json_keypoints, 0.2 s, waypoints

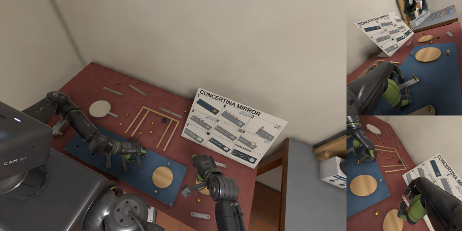R 290 -351 160, 0 0 -100, 81 58 0, 11, tips 17 29 106, 18 65 108, 7 43 74, -10 40 66, -22 39 60. L 263 -79 19, -6 -34 -94, -70 69 -21, 12, tips 17 -27 106, 18 -63 108, 6 -44 67, -10 -42 59, -22 -40 53. Base. Camera 77 -300 838, 52 18 -84, 41 -91 6
{"right": {"points": [289.3, -351.5, 280.2, 277.2, -360.2, 160.1, 302.2, -342.4, 160.2], "thumb": [17.2, 28.7, 106.4], "index": [17.5, 65.3, 107.9], "middle": [6.6, 43.4, 73.9], "ring": [-9.8, 40.0, 66.3], "little": [-21.7, 38.7, 59.7]}, "left": {"points": [270.0, -38.5, 131.6, 252.1, -68.2, 15.7, 274.5, -90.1, 22.2], "thumb": [17.3, -26.8, 106.1], "index": [17.9, -63.5, 108.1], "middle": [6.1, -44.1, 66.5], "ring": [-9.7, -41.7, 59.0], "little": [-21.6, -40.3, 53.4]}, "base": [0.0, 0.0, 0.000]}

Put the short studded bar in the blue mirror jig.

{"right": {"points": [300.7, -358.4, 273.7, 287.1, -367.4, 153.7, 315.0, -349.0, 153.8], "thumb": [17.2, 26.7, 106.4], "index": [17.6, 67.3, 107.9], "middle": [6.6, 43.5, 74.1], "ring": [-9.9, 40.0, 66.3], "little": [-21.1, 39.4, 58.9]}, "left": {"points": [269.9, -36.6, 147.9, 251.6, -66.0, 31.8, 274.9, -88.8, 38.7], "thumb": [16.6, -25.4, 106.4], "index": [18.1, -64.1, 108.1], "middle": [6.1, -44.2, 66.6], "ring": [-9.8, -41.0, 59.7], "little": [-21.0, -40.3, 54.2]}}
